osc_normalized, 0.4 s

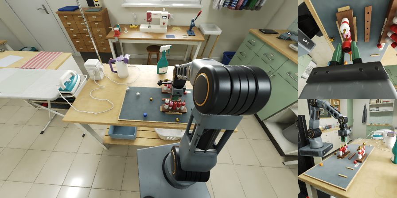R 424 -75 159, 0 0 -100, 97 -22 0, 22. Base. Camera 15 154 672, 63 -10 -77, -16 -99 0

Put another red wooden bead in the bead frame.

[0.000, 0.001, -0.107, 0.000, 0.000, 0.000, 1.00, 0.000, 0.000, 0.000]
